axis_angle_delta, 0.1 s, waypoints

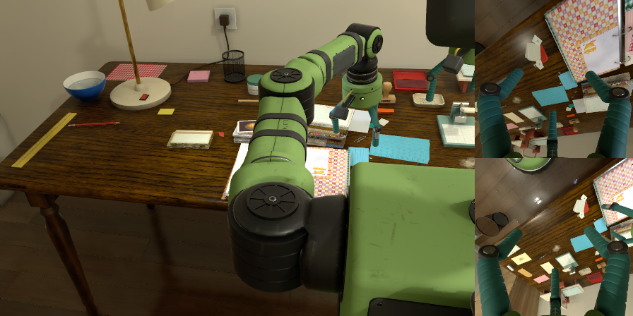R 544 -72 1049, 0 0 -100, 0 100 0, 102. L 641 98 908, 7 -9 -99, 0 100 -9, 102. Camera -276 153 1490, 78 21 -58, 21 -97 -7

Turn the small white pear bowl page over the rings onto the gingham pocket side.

right position: 0.0 0.0 -1.6; rotation: -0.53 0.59 -0.62 0.1; gripper: 10.2
left position: 0.0 0.0 -1.6; rotation: -0.80 0.55 -0.25 0.6
